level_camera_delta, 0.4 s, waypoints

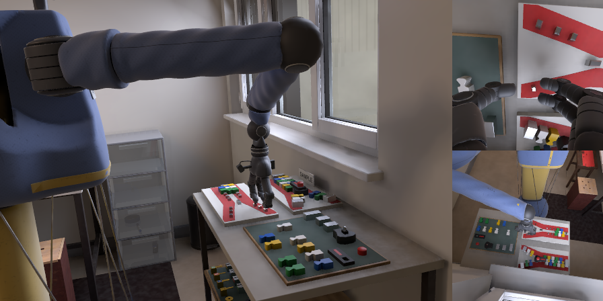R 91 483 1308, 0 100 1, -24 -1 97, 40, tips 0 -32 159, 15 30 161, -15 30 160. Camera 537, -2 21 98, 100 7 0

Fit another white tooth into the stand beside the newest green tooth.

R555512368499499500500t500499500i500500500m500500500
